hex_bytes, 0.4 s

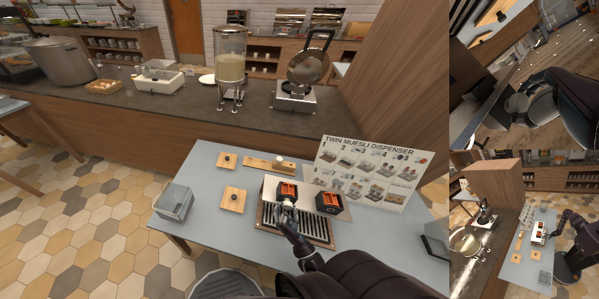R 223 531 228, 26 -27 93, -96 0 27, 30, tips 13 17 105, 21 60 105, 5 60 105, -8 36 47, -18 35 43. Base. Head -14 46. Camera 713, 0 72 70, 100 0 0

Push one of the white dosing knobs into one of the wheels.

8147FB82C800800800CD2800800800800800800800800800800800800800800800800800800800800
